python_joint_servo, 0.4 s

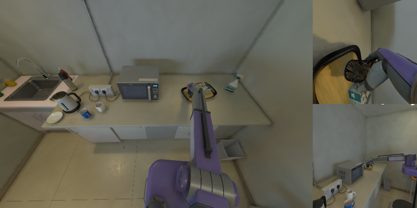R joints 11 78 214 18 -29 -76, 876 -139 96, 40 -48 -78, 76 65 -1, 69, tips 15 4 123, 21 88 123, 4 88 123, -13 85 120, -28 83 106. Torso joints 697. Base. Camera 32 176 879, 62 5 -78, 8 -100 0
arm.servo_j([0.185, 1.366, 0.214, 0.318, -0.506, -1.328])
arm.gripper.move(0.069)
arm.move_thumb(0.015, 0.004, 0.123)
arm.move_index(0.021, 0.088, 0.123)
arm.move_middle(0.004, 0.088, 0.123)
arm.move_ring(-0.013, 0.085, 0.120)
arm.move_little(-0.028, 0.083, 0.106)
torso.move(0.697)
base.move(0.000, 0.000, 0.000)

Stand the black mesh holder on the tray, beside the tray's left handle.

arm.servo_j([0.176, 1.346, 0.225, 0.312, -0.486, -1.309])
arm.gripper.move(0.054)
arm.move_thumb(0.013, 0.022, 0.121)
arm.move_index(0.020, 0.077, 0.124)
arm.move_middle(0.004, 0.083, 0.123)
arm.move_ring(-0.012, 0.083, 0.120)
arm.move_little(-0.028, 0.082, 0.106)
